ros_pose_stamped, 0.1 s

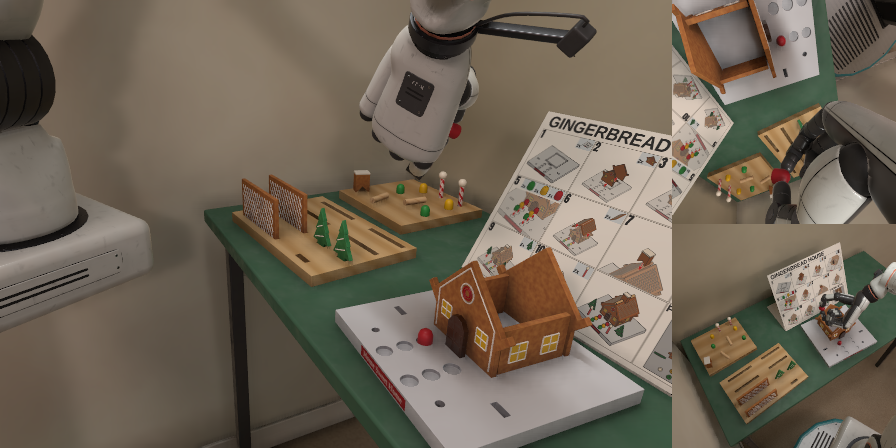R 457 -382 1050, 93 26 -25, -33 33 -89, 4, tips 24 47 154, 26 82 157, 9 62 99, -14 58 88, -30 57 79. Base. Camera -171 -673 1181, 74 55 -37, 61 -80 3
pose: {position: {x: 0.4575, y: -0.3818, z: 1.0495}, orientation: {x: -0.519, y: 0.598, z: -0.261, w: 0.553}}
gripper: {position: 0.0041}
thumb: {thumb_x: 0.0239, thumb_y: 0.0466, thumb_z: 0.1544}
index: {index_x: 0.0256, index_y: 0.0820, index_z: 0.1565}
middle: {middle_x: 0.0088, middle_y: 0.0619, middle_z: 0.0991}
ring: {ring_x: -0.0139, ring_y: 0.0582, ring_z: 0.0875}
little: {little_x: -0.0305, little_y: 0.0569, little_z: 0.0792}
base: {forward: 0.0000, left: 0.0000, turn_left: 0.000}

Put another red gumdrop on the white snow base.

pose: {position: {x: 0.4369, y: -0.4023, z: 1.0351}, orientation: {x: -0.448, y: 0.673, z: -0.240, w: 0.537}}
gripper: {position: 0.0003}
thumb: {thumb_x: 0.0242, thumb_y: 0.0496, thumb_z: 0.1532}
index: {index_x: 0.0254, index_y: 0.0797, index_z: 0.1555}
middle: {middle_x: 0.0087, middle_y: 0.0619, middle_z: 0.0989}
ring: {ring_x: -0.0140, ring_y: 0.0582, ring_z: 0.0873}
little: {little_x: -0.0300, little_y: 0.0570, little_z: 0.0792}
base: {forward: -0.0003, left: 0.0000, turn_left: 0.000}
